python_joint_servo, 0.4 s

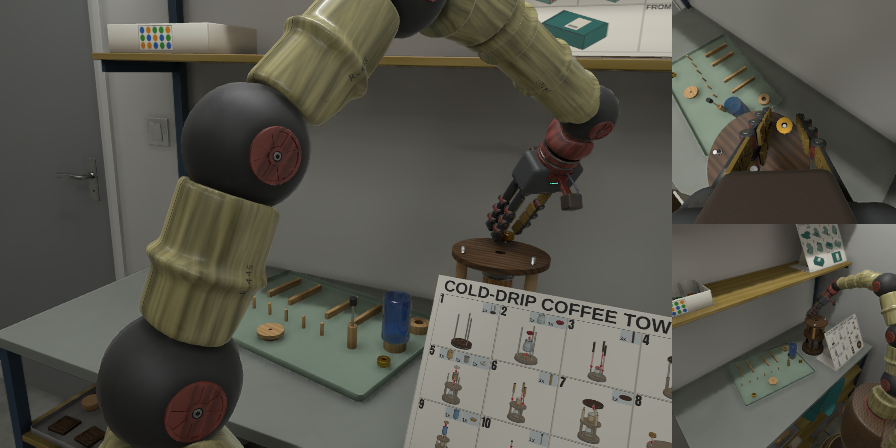R joints 44 21 15 79 41 58 -91, 643 -372 1119, 53 26 -80, 44 -90 0, 39. Torso joints 188. Base. Camera -361 -225 1397, 94 17 -28, 19 -98 2
arm.servo_j([0.765, 0.369, 0.263, 1.379, 0.722, 1.014, -1.586])
arm.gripper.move(0.039)
torso.move(0.188)
base.move(0.000, 0.000, 0.000)

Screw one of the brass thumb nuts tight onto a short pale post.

arm.servo_j([0.779, 0.554, 0.199, 1.157, 0.651, 1.339, -1.847])
